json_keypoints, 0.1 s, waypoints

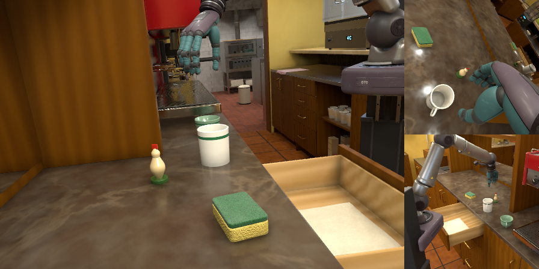R 549 -300 1161, -1 0 -100, 100 0 -1, 62, tips 15 10 125, 21 87 126, 4 88 125, -12 88 122, -27 88 110. Camera 1152 194 1208, -72 -63 -27, -64 77 -9
{"arm": {"points": [550.0, -300.9, 1281.4, 507.8, -300.5, 1161.7, 590.2, -300.4, 1161.1], "thumb": [15.1, 10.1, 124.5], "index": [21.0, 86.7, 125.6], "middle": [4.0, 88.4, 125.4], "ring": [-12.4, 88.3, 121.8], "little": [-26.9, 87.5, 109.7]}}

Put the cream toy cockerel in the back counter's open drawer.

{"arm": {"points": [613.1, -305.4, 1251.3, 572.5, -305.4, 1131.4, 653.3, -305.4, 1131.3], "thumb": [15.1, 6.1, 124.5], "index": [21.0, 87.7, 125.6], "middle": [4.1, 87.4, 125.4], "ring": [-12.5, 88.0, 121.8], "little": [-27.7, 89.4, 109.2]}}
